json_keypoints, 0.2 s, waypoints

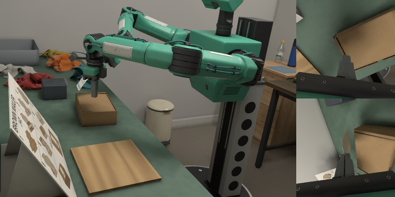R 653 -85 1005, 74 21 -64, -65 -1 -76, 0. L 683 107 957, -1 -1 -100, -58 -81 1, 0. Base. Camera 899 1268 1395, -34 -87 -35, -94 33 8
{"right": {"points": [564.0, -110.6, 1081.1, 659.5, -85.0, 1012.4, 646.4, -85.1, 997.0]}, "left": {"points": [683.8, 107.8, 1076.7, 677.3, 98.9, 956.8, 688.9, 115.1, 956.7]}, "base": [0.0, 0.0, 0.000]}

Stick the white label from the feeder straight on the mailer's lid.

{"right": {"points": [551.0, -52.8, 1072.1, 646.6, -27.7, 1003.3, 633.6, -27.8, 988.2]}, "left": {"points": [683.8, 108.4, 1076.5, 677.4, 99.5, 956.5, 689.0, 115.8, 956.4]}}
